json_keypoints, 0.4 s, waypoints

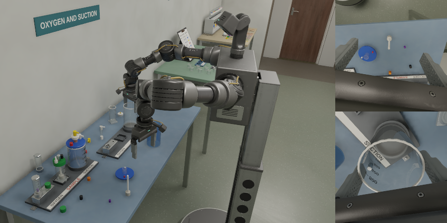R 654 -238 170, 0 0 -100, 83 -55 0, 95. L 390 381 306, 0 0 -100, 43 90 0, 110. Base. Camera 108 1420 1052, 16 -87 -46, -98 -21 6
{"right": {"points": [653.9, -237.4, 290.2, 605.5, -205.6, 170.3, 701.5, -269.4, 170.1]}, "left": {"points": [389.9, 381.2, 426.2, 418.1, 439.7, 306.1, 362.4, 322.3, 306.2]}, "base": [0.0, 0.0, 0.000]}

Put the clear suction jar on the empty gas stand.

{"right": {"points": [654.4, -238.6, 266.3, 607.7, -208.0, 146.4, 700.3, -269.6, 146.2]}, "left": {"points": [389.7, 381.3, 426.2, 417.9, 439.7, 306.2, 362.2, 322.3, 306.3]}, "base": [0.1, 0.0, 0.000]}
